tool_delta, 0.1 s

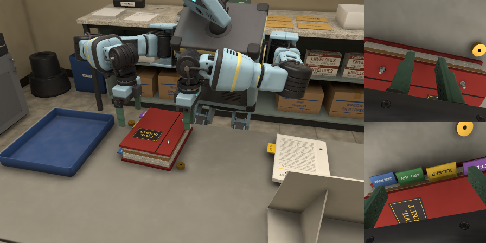R -183 528 890, 0 100 0, 32 0 95, 110. L 19 528 830, 1 100 0, -32 0 -95, 29. Base. Camera 632, 0 53 85, 100 1 0

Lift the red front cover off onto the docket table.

R499497513500500499500 L499499514500500499500 B500500500
